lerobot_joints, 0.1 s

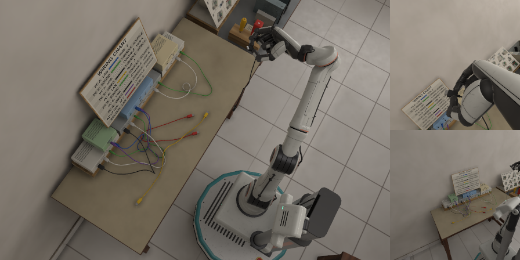R joints 79 7 55 34 113 -23, 411 -347 605, 67 63 -39, 69 -73 0, 5, tips 25 47 154, 26 82 157, 10 64 89, -15 61 79, -32 60 72. Torso joints 375. Base. Camera 233 501 1973, 13 -31 -94, -85 -52 6
{"j1.pos": 79.0, "j2.pos": 6.9, "j3.pos": 54.9, "j4.pos": 33.8, "j5.pos": 113.0, "j6.pos": -22.5, "grip.pos": 3, "thumb_x.pos": 24.6, "thumb_y.pos": 47.0, "thumb_z.pos": 154.5, "index_x.pos": 25.6, "index_y.pos": 82.4, "index_z.pos": 156.9, "middle_x.pos": 9.5, "middle_y.pos": 63.7, "middle_z.pos": 89.1, "ring_x.pos": -14.7, "ring_y.pos": 61.4, "ring_z.pos": 79.3, "little_x.pos": -31.6, "little_y.pos": 59.9, "little_z.pos": 72.2, "t1.pos": 374.7, "forward.pos": 0.0, "left.pos": 0.0, "turn_left.pos": 0.0}

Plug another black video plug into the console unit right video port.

{"j1.pos": 77.1, "j2.pos": 8.9, "j3.pos": 54.2, "j4.pos": 37.2, "j5.pos": 104.7, "j6.pos": -16.5, "grip.pos": 0, "thumb_x.pos": 26.8, "thumb_y.pos": 61.7, "thumb_z.pos": 148.4, "index_x.pos": 28.5, "index_y.pos": 67.3, "index_z.pos": 148.8, "middle_x.pos": 9.5, "middle_y.pos": 63.7, "middle_z.pos": 89.2, "ring_x.pos": -15.0, "ring_y.pos": 61.8, "ring_z.pos": 78.8, "little_x.pos": -31.1, "little_y.pos": 59.9, "little_z.pos": 72.3, "t1.pos": 374.7, "forward.pos": 0.0, "left.pos": 0.0, "turn_left.pos": 0.0}
